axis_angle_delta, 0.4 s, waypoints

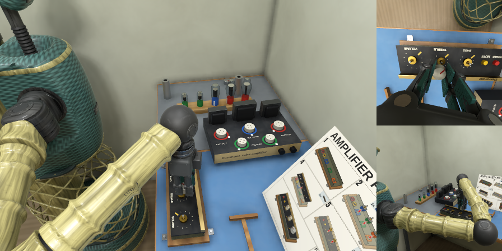R 534 -449 102, 0 0 -100, 27 96 0, 25. Base. Camera 526 -875 685, 5 76 -64, 99 -11 -5

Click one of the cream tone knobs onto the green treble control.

position: -1.4 0.4 -1.2; gripper: 0.0
base: 0.0 0.0 0.0
